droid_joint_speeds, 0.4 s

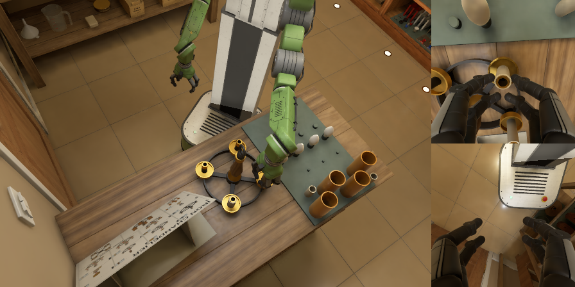R joints -9 -31 -9 104 159 76 73, 172 -185 702, 0 0 -100, -8 100 0, 70, tips 18 -43 147, 18 43 147, -18 43 147, -18 -43 147. L joints 18 6 49 43 139 121 -5, 542 347 935, 0 -1 -100, 58 82 0, 26, tips 18 20 147, 18 -22 147, -18 -10 144, -18 11 144. Torso joints 828. Base. Camera 1074 333 2029, -46 -16 -88, -46 88 8

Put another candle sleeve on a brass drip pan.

[0.00, 0.00, 0.00, 0.00, 0.00, 0.00, 0.00, 0.44, 0.000, 0.000, 0.000, 0.000, 0.000, 0.000, 0.000, 0.000, 0.000, 0.000, 0.000, 0.000, 0.00, 0.00, 0.00, 0.00, 0.00, 0.00, 0.00, 0.73, 0.000, 0.010, 0.000, 0.000, -0.004, 0.000, 0.000, -0.026, 0.005, 0.000, 0.028, 0.008, 0.000, 0.000, 0.000, 0.000]
